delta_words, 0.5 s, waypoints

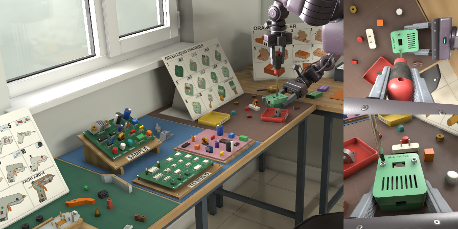R 441 720 1983, -81 45 -38, -42 0 91, 66. L 421 527 1953, 0 100 0, 97 0 23, 31. Base. Camera 1478, -2 36 93, 100 6 0

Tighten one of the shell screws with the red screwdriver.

R down 1 tipaway 0 close 10 L left 2 up 1 near 3 ccw 62 close 10 B500500500
